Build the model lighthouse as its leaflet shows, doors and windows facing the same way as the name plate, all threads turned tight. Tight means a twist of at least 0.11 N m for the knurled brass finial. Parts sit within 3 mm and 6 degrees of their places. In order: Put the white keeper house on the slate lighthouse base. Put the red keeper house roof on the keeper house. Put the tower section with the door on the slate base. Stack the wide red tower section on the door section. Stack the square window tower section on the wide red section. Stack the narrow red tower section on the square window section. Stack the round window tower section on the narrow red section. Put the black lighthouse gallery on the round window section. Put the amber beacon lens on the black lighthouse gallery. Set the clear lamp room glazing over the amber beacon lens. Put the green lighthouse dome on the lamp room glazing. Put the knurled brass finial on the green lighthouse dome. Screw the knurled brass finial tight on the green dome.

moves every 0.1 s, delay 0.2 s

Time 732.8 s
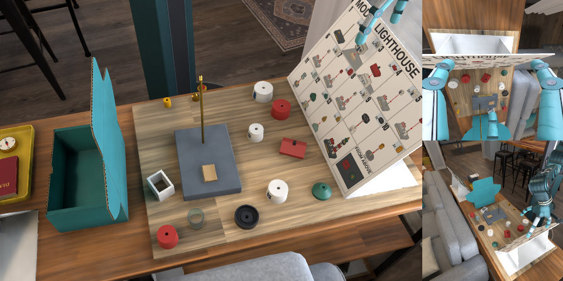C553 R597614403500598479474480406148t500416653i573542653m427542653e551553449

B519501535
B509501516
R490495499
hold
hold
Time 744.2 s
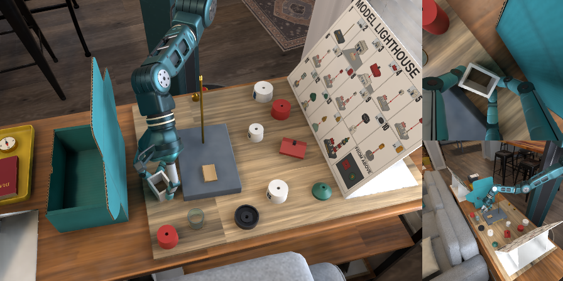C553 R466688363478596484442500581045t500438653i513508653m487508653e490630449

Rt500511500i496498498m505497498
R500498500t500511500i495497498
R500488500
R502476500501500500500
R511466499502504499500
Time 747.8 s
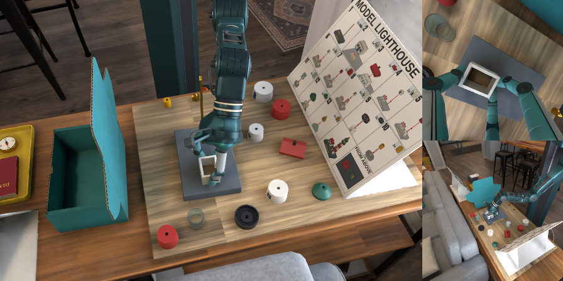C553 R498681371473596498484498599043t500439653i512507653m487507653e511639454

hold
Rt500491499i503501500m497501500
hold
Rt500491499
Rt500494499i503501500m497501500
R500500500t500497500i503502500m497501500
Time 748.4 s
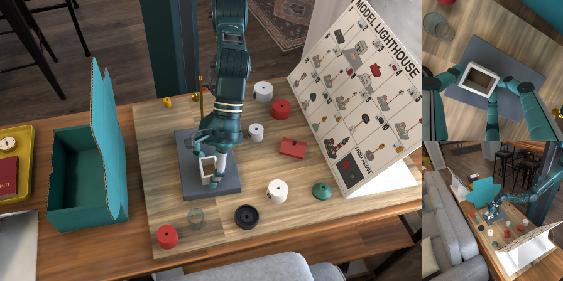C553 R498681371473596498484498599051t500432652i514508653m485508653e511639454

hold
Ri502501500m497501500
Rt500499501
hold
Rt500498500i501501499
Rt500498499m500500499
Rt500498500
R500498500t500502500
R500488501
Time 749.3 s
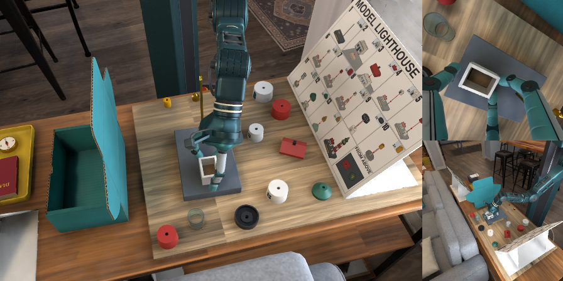C553 R498681371473596498484498599061t500426653i518510653m481511653e511639454

R500478503
R505472504501497500500
R512472504502493500500
R520480504502487500500
R525489505503484499500
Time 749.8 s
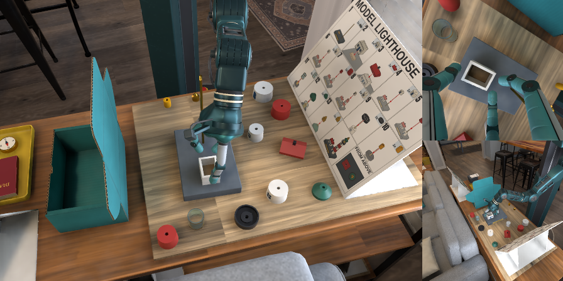C553 R499673372473596497482498598060t500428652i519511652m481511652e512638454

R527495507504482499500
R528497508503482499500
R527499509503482499500
R527499509503482499500
R527501510503482498500
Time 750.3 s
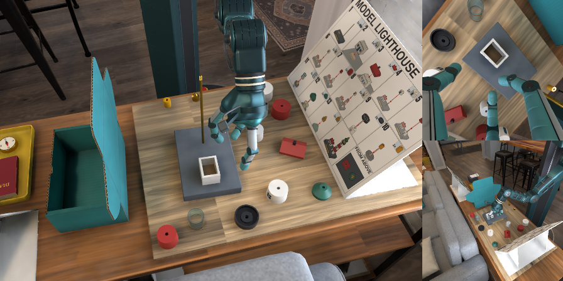C553 R510667375475597495457494590060t500428652i519511652m481511652e515639454

R527502511503482498500
R526502511503482499500
R526502511502482499500
R526503512502482498500
R525504512502483498500
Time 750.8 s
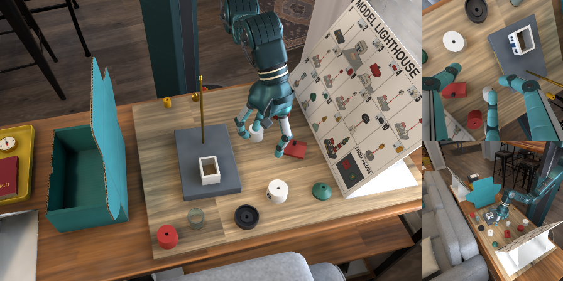C553 R526668381479597492427490568060t500428652i519511652m481511652e519640456

R524505512502483498500
R522507511502484498500
R519510510502486499500
R516514508501488499500
R508517504
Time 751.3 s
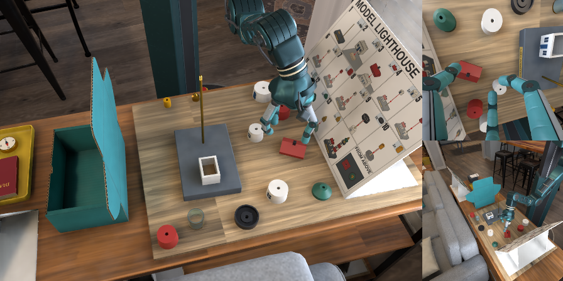C553 R539670387485598489410491543060t500428652i519511652m481511652e522642458

R502518501
R499511500
hold
hold
hold
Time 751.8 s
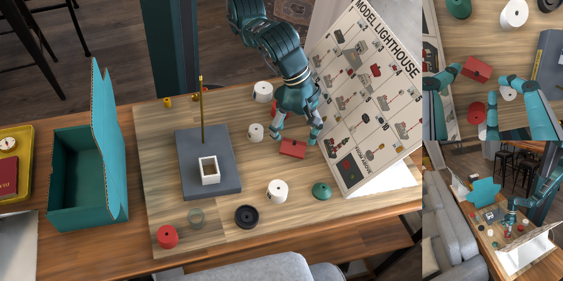C553 R544678389487598488405491530060t500428652i519511652m481511652e523644461

Rt500495500i497498500m505497500
hold
Rt500494500
Rt500494500
Rt500495500
hold
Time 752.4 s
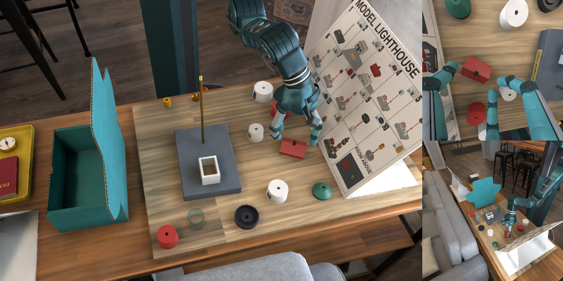C553 R544678389487598488405491530058t500422652i516509652m486508652e523644461

hold
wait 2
R501508501t500497499
R502517501
R501520501500499500500
R500518500
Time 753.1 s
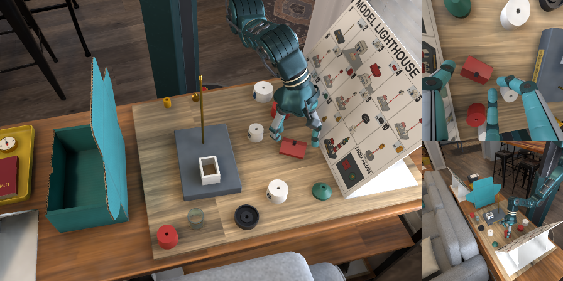C553 R544680390487598488405491530062t500417652i516509652m486508652e523645462

R501515500
R502512500
R502507500
R502503500
R502501500
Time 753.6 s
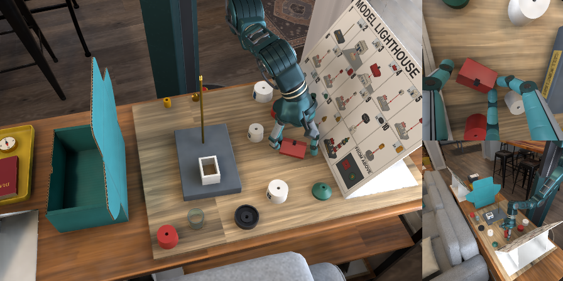C553 R545688389487598488405491530062t500415651i516509652m486508652e522646464

hold
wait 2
Rt500506501i497499500m503499500
hold
Rt500506501
Rt500506501i497499500m503499500
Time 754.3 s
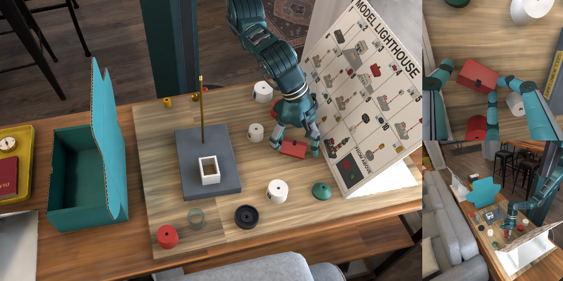C553 R545689390487598488405491530062t500415652i516509652m486508652e523647464

Rt500506501
Rt500506500i497499500m503499500
Rt500505500i497499500
Rt500505500m503498500
Rt500506500i497499500
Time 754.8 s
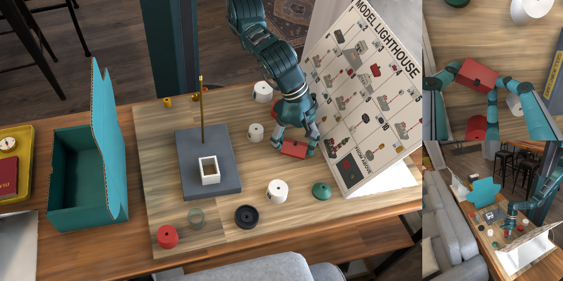C553 R545689390487598488405491530048t500428653i512507652m490506653e523647464

Rt500507500
Rt500508500m503498499
Rt500511501i497498500m504498499
R500498500t500512501i496498499m505497498
R499488500i495497498m506497497
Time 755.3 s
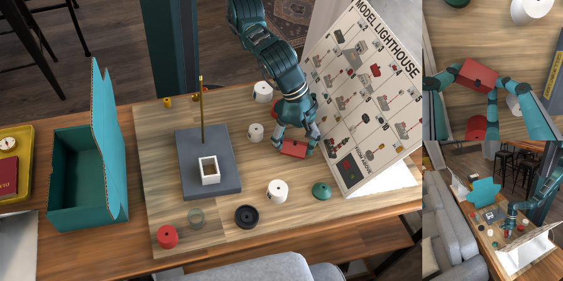C553 R545689389487598488405491530045t500431652i511506653m491505654e523647464

R498477499500501500500
R490473495501507500500
R481475491501514500500
R475478488501517501500
R472483487501518501500
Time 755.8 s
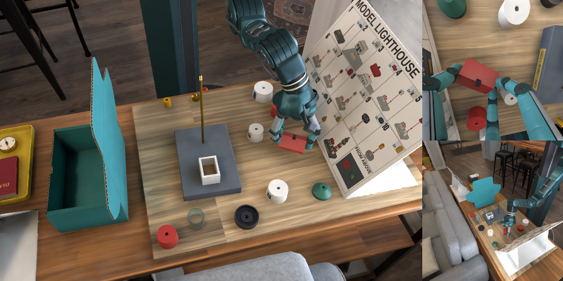C553 R544681389487599489406491534044t500431652i510506654m491505654e522645462

R472486487500519501500
R472488488500519501500
R471488489500519500500
R471489489500519500500
R470490489500519501500
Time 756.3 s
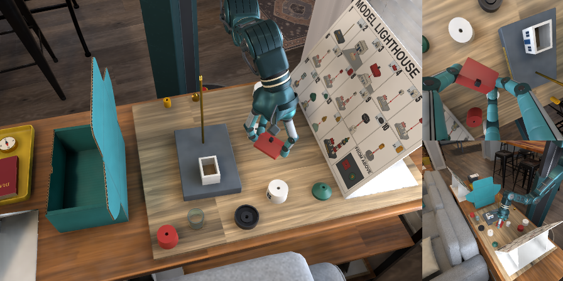C553 R527671381483598496425490566044t500431652i510506654m491505654e519640456

R471491489500519501500
R471491490499519500500
R471492491499519500500
R471493492499518500500
R472494492499517501500
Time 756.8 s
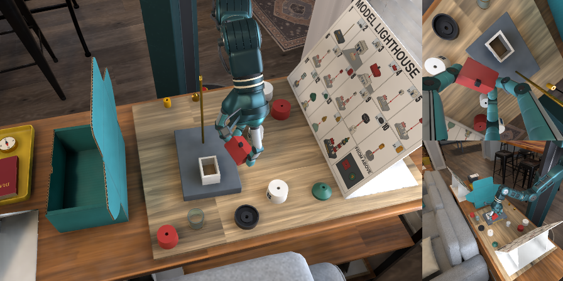C553 R511666376483599502454490588044t500431652i510506654m491505654e513635451

R476496493499515501500
R480498495499513500500
R487505497499509500500
R493512499
R498510500500501501500
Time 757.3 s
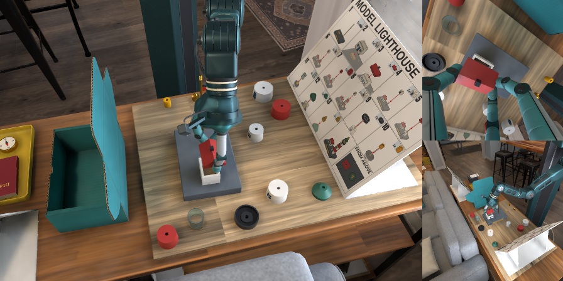C553 R498664372484599506481491598044t500431652i510506654m491505654e508631447

hold
hold
hold
R501508501501499501500
R501514501503499501500
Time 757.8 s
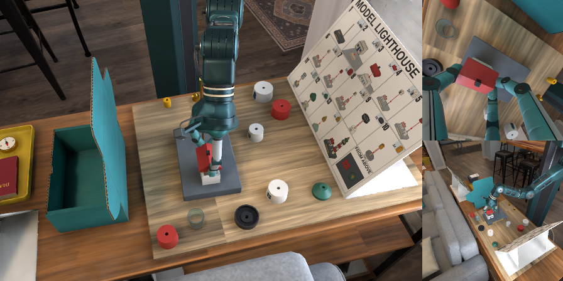C553 R497668372483598506483491598044t500431652i510506654m491505654e508632447

R501511501503499501500
hold
hold
hold
R500500500
R500501500
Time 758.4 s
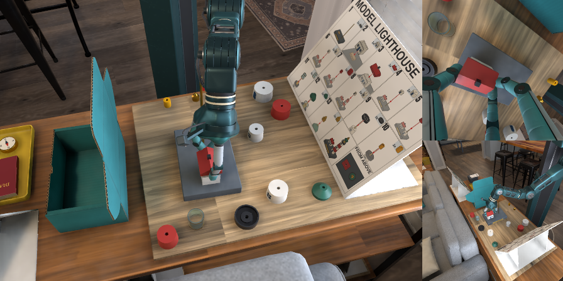C553 R498672372482598509482488598044t500431652i510506654m491505654e508632447

R500502500
R500503500
R500504500
R500504500499500500500
R500504500
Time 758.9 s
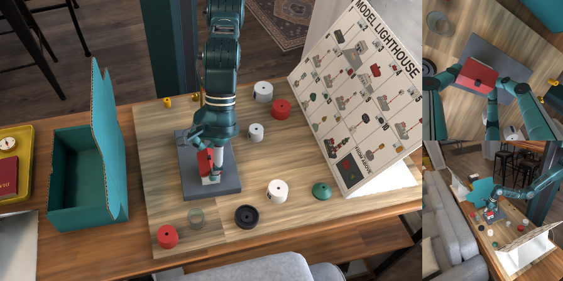C553 R498673372482598509482488598044t500431652i510506654m491505654e508632447

R500504500
R500504500
hold
hold
Rt500497500i503501500m497501500
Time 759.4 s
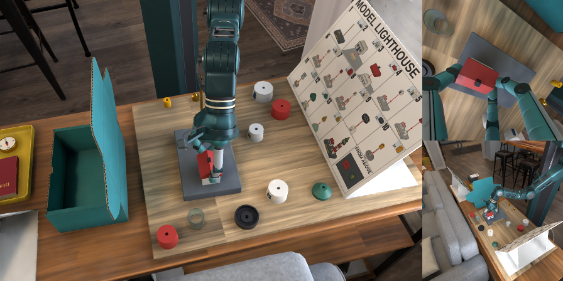C553 R497675372482598508482488598044t500431652i510506654m491505654e508633448

Rt500498501
hold
Rt500499501i503501500m497501500
Rt500497500i503502500m497502500
Rt500496499i501501500
Rt500496499m499500500
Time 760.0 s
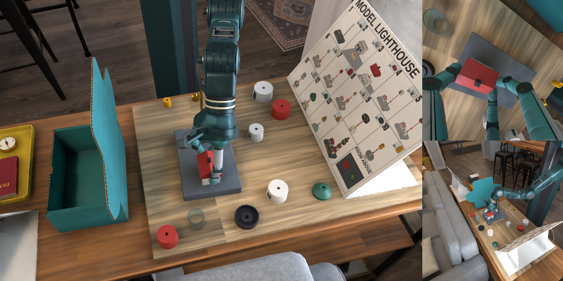C553 R497675372482598508482489598051t500428653i513508654m488507654e508633448

Rt500497500
Rt500499500i500500499m500500499
Rt500499500i501501499
Rt500498500
Rt500499501
Rt500499500
R500496500t500498500e500496500
R500490500t500497500e500489500
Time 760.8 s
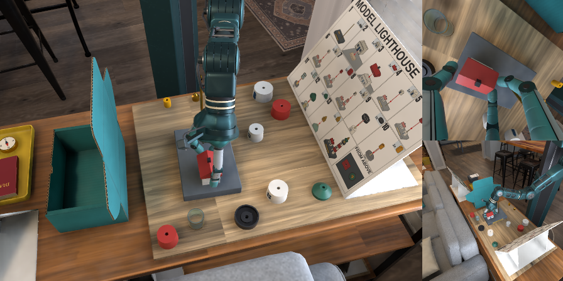C553 R498675372482598508482489598057t500422653i515509653m487508653e508633448

R500483500t500497500e500483500
R500478501t500497500e500479499
R500473501t500496499e500477499
R500473500e500477499
R500477500e500478499
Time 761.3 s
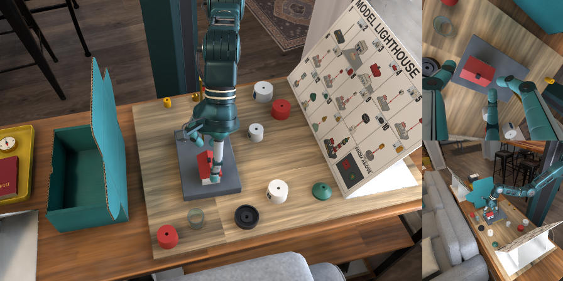C553 R497667372482598508482488598060t500418653i515509653m486508653e508626448

R500479500e500478499
R500479500e500478500
R500478500e500478500
R500478501e500478500
R500478501e500478500
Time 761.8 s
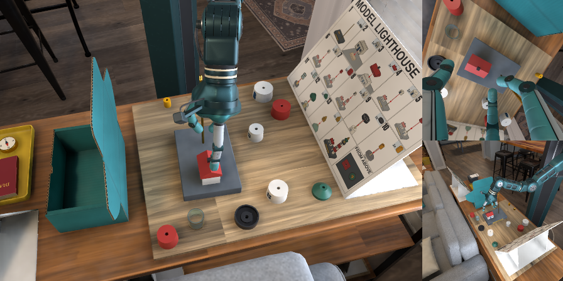C553 R497654372482598508482489598062t500415652i515509653m486508653e508614448

R500478500e500478500
R500480500e500479500
R500485500e500480501
R500493500e500488501
hold
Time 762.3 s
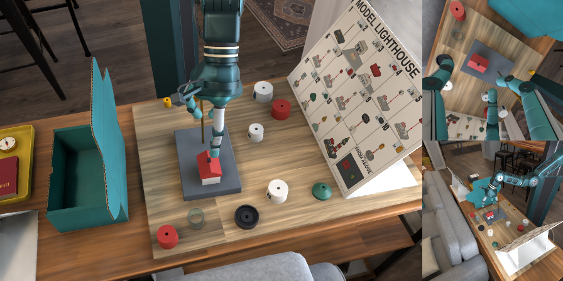C553 R497643372482598508482489598062t500415652i515509653m486508653e508602448

hold
hold
hold
R507501503502497498500t500502501
R514504506503493496500
R520507508504490494500t500502500
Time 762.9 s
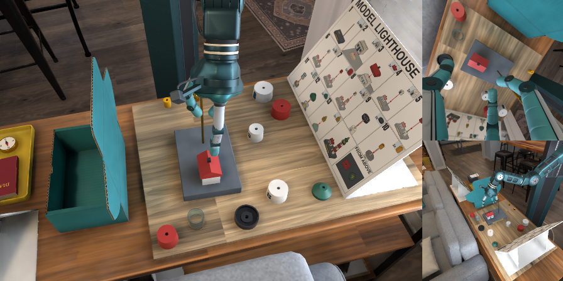C553 R497642372482598508482488598062t500415652i515509653m486508653e508599448

R523508511505488493500
R525509514506486492500
R525510517507485491500
R523511521507485491500
R520512524508486491500
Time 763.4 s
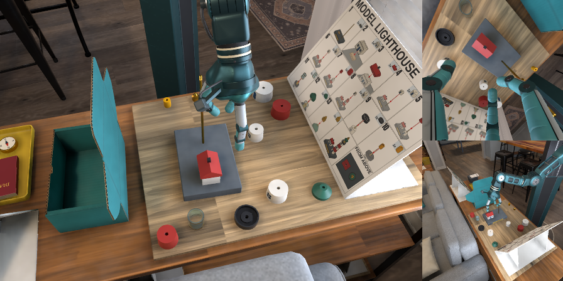C553 R507645376489599513465484592060t500418652i515509653m486508653e510601449

R517513527508486491500
R515513529508486490500
R513513532509486490500
R512513533509486491500
R511513534509486491500
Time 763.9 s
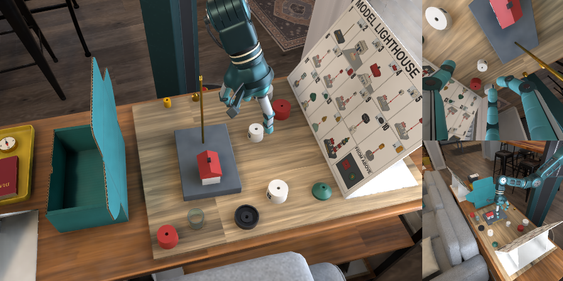C553 R519652391501596526436481574060t500418652i515509653m486508653e510605454

R510513535508487490500
R508513536508487490500
R508514537509486490500
R508514537509486490500
R507514536509487490500
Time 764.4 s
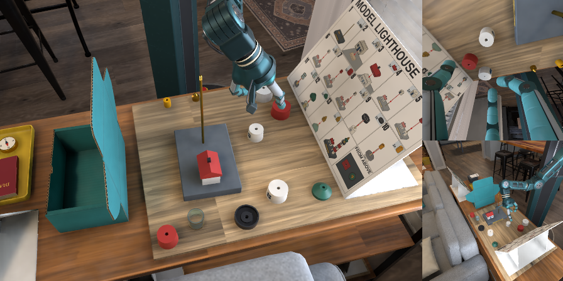C553 R525659410508590542416484551060t500418652i515509653m486508653e509611461

R506516536508488490500
R505517534507489490500
R503519529507491491500
R502521522506493493500
R501521511503496496500
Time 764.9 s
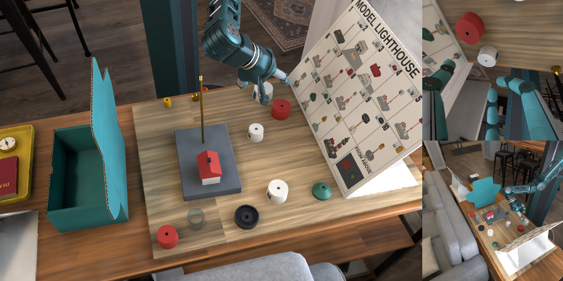C553 R529667430512581558404495527060t500418652i515509653m486508653e509616468

R500519503
R500511499
hold
R500500500
hold
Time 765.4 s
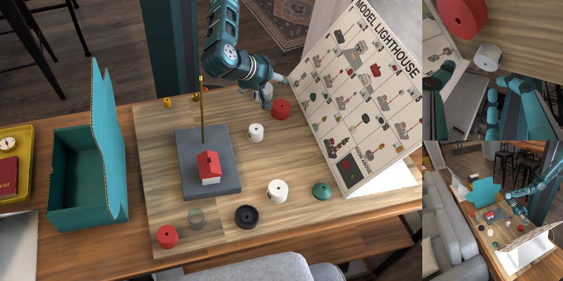C553 R529677436513576563402500521060t500418652i515509653m486508653e509616467

Rt500508501m498501500
hold
Rt500506500
hold
hold
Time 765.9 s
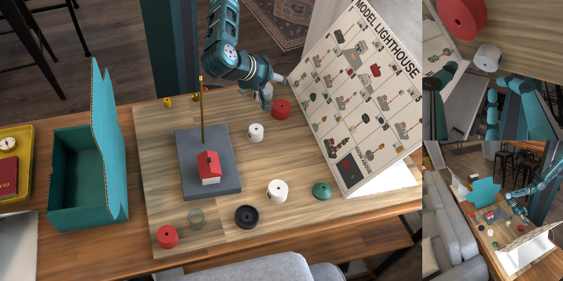C553 R529677436513577563402500521058t500422653i515509653m486508653e509616467

hold
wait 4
R500508501t500498500
R500517501
R500520501500499500500t500498500
R501519500t500499500
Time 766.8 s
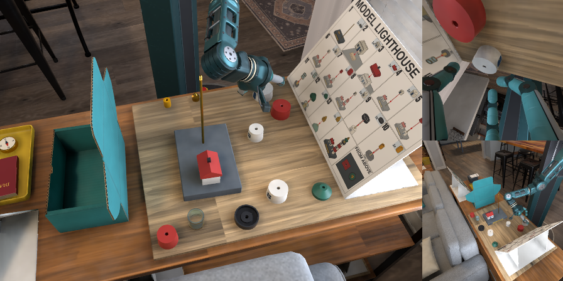C553 R529679437513577563402500521057t500424652i515509653m485509653e509615467

R501516499t500499500
R501512499
R502507499
R503503499
hold
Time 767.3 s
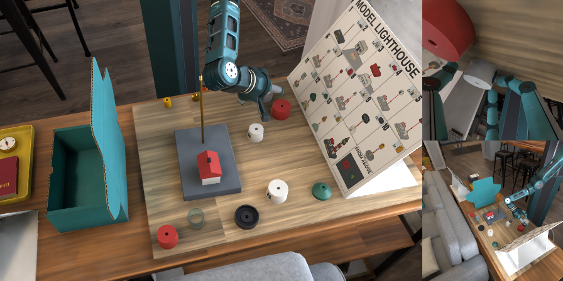C553 R530688437513576563402500520059t500422652i515509653m485509653e509611461

hold
hold
Rt500508501i497499500m503499500
Rt500509502
Rt500509501
Rt500507501i497498500m503498500
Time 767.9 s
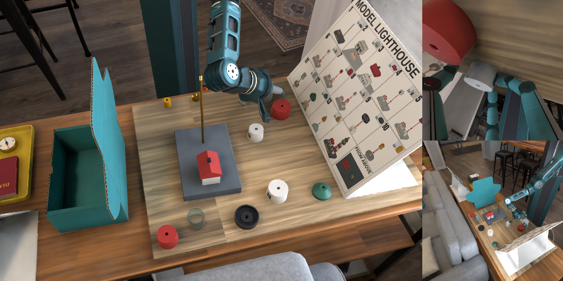C553 R530688436513577563402500520055t500426653i514508653m486508653e509611460

Rt500505500
Rt500505500
Rt500504500
Rt500504500
Rt500504499
hold
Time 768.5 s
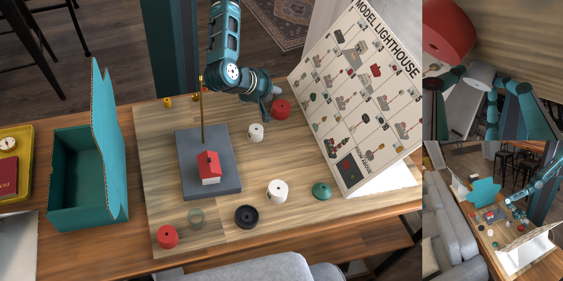C553 R530688436513577563402500520043t500436654i511507653m489506653e509611460

Rt500503499i499499499
Rt500505499m501499499
Rt500509500i497498500m503498500
Rt500511500
Rt500511500
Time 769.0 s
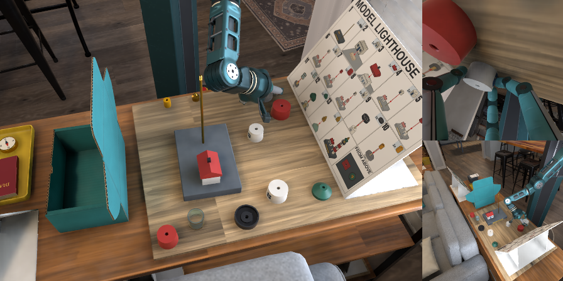C553 R530688436513577563402500520041t500440652i511507653m489506653e509611460

Rt500511500m503498500
Rm504498499
Rm505497498
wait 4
R500498501e500498500
R500492501e500491500
R500483500e500483500
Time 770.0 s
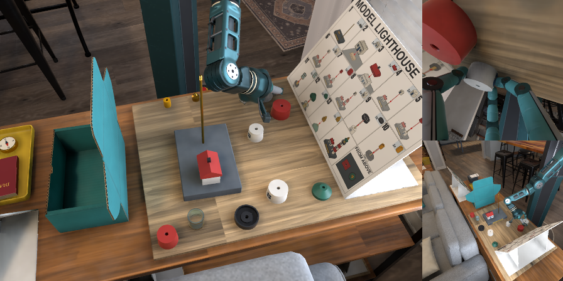C553 R530688436513577563402500520039t500441653i511506654m489506655e509611460

R500478500e500480501
R500478501e500480501
R500482501e500480499
R500490499e500486497
R500497499
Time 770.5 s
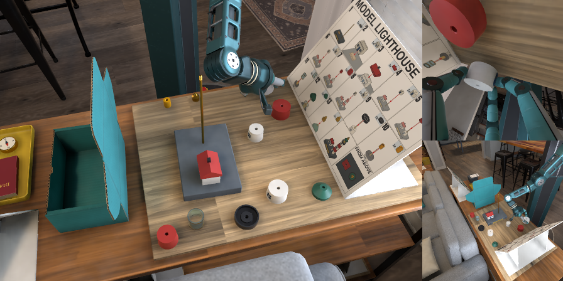C553 R530680437513577563402500520039t500441653i511507654m489506655e509603461

hold
hold
hold
R498501499498497500500
R495502498496493501500
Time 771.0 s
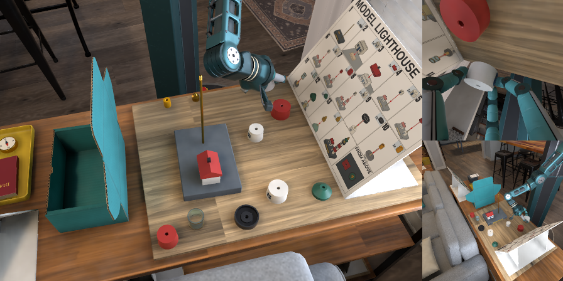C553 R530677436513577563402500520039t500441653i511507654m489506655e509599460

R492502497494489501500
R490503496493486501500
R490503494492484502500
R489502493492483502500
R489503493492483502500
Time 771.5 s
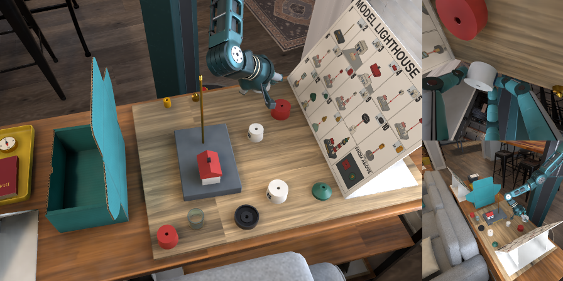C553 R527679435503582558400500505039t500441653i511507654m489506655e510600460

R489502492493483502500
R489502491493482502500
R490501490493482501500
R490500490493483501500
R491499490494482501500
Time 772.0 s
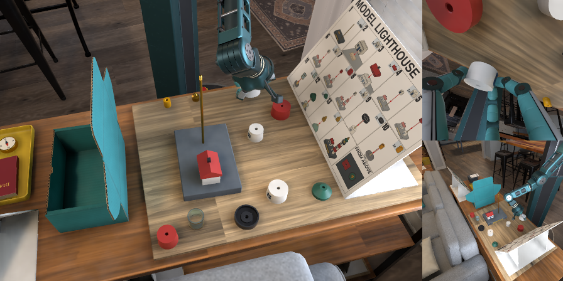C553 R521680431485588544403495476039t500441653i511507654m489506655e513599460

R492498488494482502500
R492497487494482502500
R492497486494482501500
R493496486495482501500
R494494484495482502500
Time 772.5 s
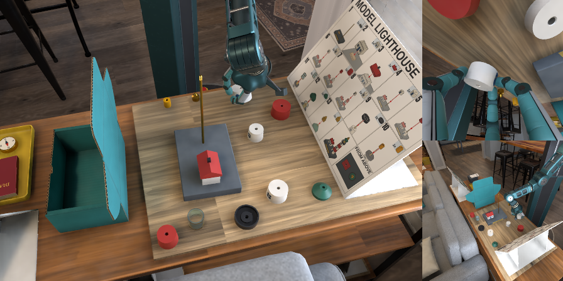C553 R515680423470592523418487444039t500441653i511507654m489506655e515600461

R495494483494482502500
R496493483494482502500
R497493483495482502500
R497492481495482502500
R497491480495482502500
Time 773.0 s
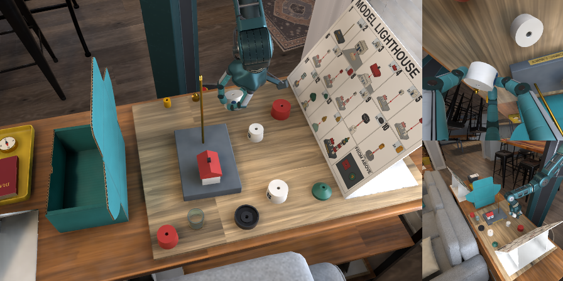C553 R511677414463593502443478421039t500441653i511507654m489506655e517601462

R499490480495482502500
R500488480495482502500
R500486479495482502500
R500485479495482502500
R501484480495482502500
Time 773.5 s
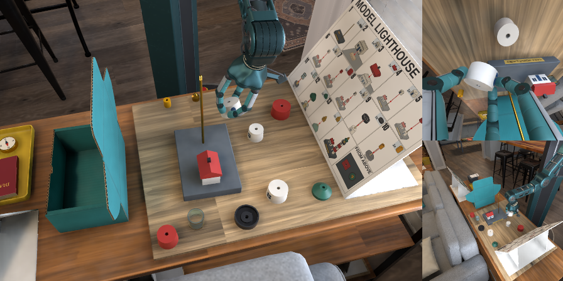C553 R510672402463591480473469409039t500441653i511507654m489506655e519600462

R502482480496482503500
R502480480496482504500
R502478480495482504500
R502477482495482504500
R503474482496482504500
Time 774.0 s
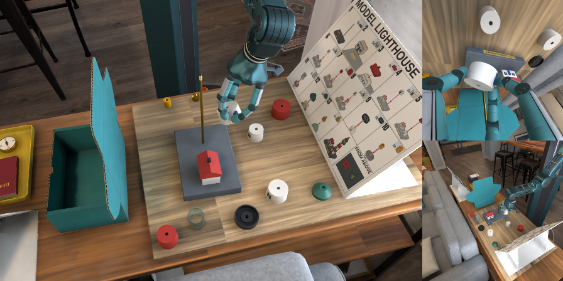C553 R511662390469587461507461408039t500441653i511507654m489506655e520600462

R503472483496483505500
R504471484496483506500
R505469486496483507500
R505467487496483507500
R504466489497483508500
